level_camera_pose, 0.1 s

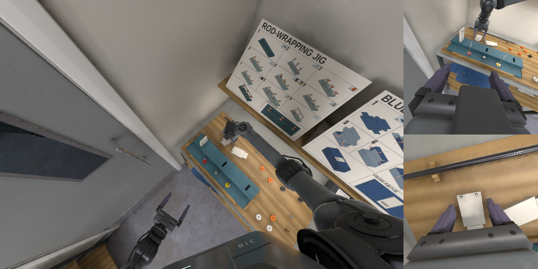R 193 921 342, 15 98 15, 69 0 -73, 72. L -111 756 -49, 47 42 78, 86 0 -51, 94. Base. Camera 956, 0 93 36, 100 0 0
R548730335515598515569500427072 L472689238547542578586500449094 B500500500

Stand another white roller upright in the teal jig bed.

R548732335515598515569500428042
